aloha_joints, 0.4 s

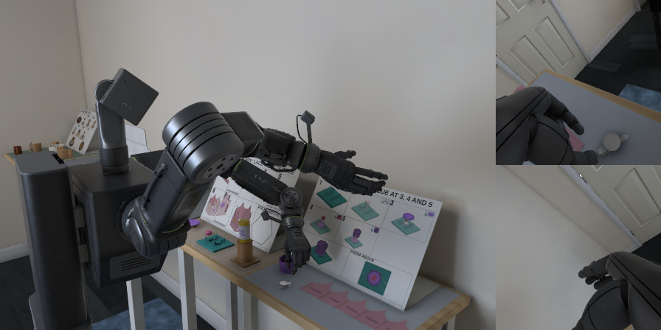R joints 7 133 8 133 -123 68 25, 489 -372 418, 99 1 -13, -4 -93 -37, 81, tips 13 -10 103, 18 89 104, 3 90 105, -11 90 102, -24 88 86. L joints 98 0 -125 62 -19 52 107, 494 -103 52, -16 1 -99, 25 97 -3, 12, tips 13 -22 104, 12 -56 105, 5 -37 62, -9 -34 56, -18 -33 50. Torso joints 653. Base. Camera -196 -997 662, 51 82 -26, 85 -53 -2
[1.702, -0.001, -2.190, 1.083, -0.333, 0.909, 1.862, 0.15, 0.013, -0.022, 0.104, 0.012, -0.056, 0.105, 0.005, -0.037, 0.062, -0.009, -0.034, 0.056, -0.018, -0.033, 0.050, 0.125, 2.325, 0.148, 2.317, -2.142, 1.184, 0.433, 1.00, 0.013, -0.010, 0.103, 0.018, 0.089, 0.104, 0.003, 0.090, 0.105, -0.011, 0.090, 0.102, -0.024, 0.088, 0.086, 0.653, 0.000, 0.000, 0.000]

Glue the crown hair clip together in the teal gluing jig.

[1.616, 0.000, -2.144, 1.050, -0.426, 0.900, 1.875, 0.15, 0.013, -0.023, 0.104, 0.012, -0.057, 0.105, 0.005, -0.037, 0.062, -0.009, -0.034, 0.056, -0.018, -0.033, 0.051, 0.122, 2.324, 0.146, 2.321, -2.148, 1.185, 0.438, 1.00, 0.013, -0.010, 0.103, 0.018, 0.089, 0.104, 0.003, 0.090, 0.105, -0.011, 0.090, 0.102, -0.024, 0.088, 0.086, 0.655, 0.000, 0.000, 0.000]
